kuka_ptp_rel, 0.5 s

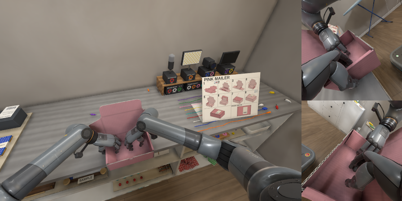R joints 32 34 -47 95 66 -68 -41, 516 -56 821, -1 -10 -99, 6 99 -10, 34, tips 16 22 124, 26 73 124, 6 72 124, -15 72 121. L joints 34 41 -48 93 81 -62 -52, 523 78 824, 0 -1 -100, 1 100 -1, 37, tips 17 -20 124, 26 -73 124, 6 -74 124, -15 -73 121. Torso joints 711. Base. Camera 129 -24 1475, 73 -22 -65, -29 -96 0

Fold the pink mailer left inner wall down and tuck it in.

R: GRIP(36.1)
L: PTP_REL {A1 0.14, A2 -0.04, A3 -0.26, A4 0.12, A5 -0.56, A6 -0.06, A7 0.56}
L: GRIP(36.7)
L: SET_thumb({thumb_x 0.4, thumb_y 2.0, thumb_z 0.6})
L: SET_index({index_x -0.2, index_y -1.4, index_z 0.1})
L: SET_middle({middle_x 0.0, middle_y -1.4, middle_z 0.0})
